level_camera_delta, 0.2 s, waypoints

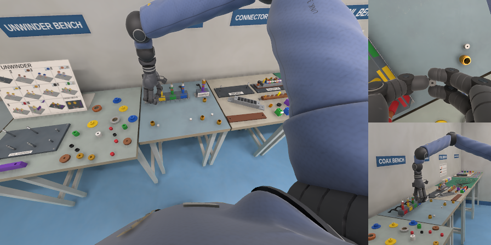R -167 469 559, -1 100 -4, -38 -4 -93, 0, tips 0 -12 159, 15 7 160, -15 9 160. Base. Camera 565, 0 77 64, 100 0 0

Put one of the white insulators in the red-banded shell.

R430455595497500501501t500502499i500498499m500498500 B499500500
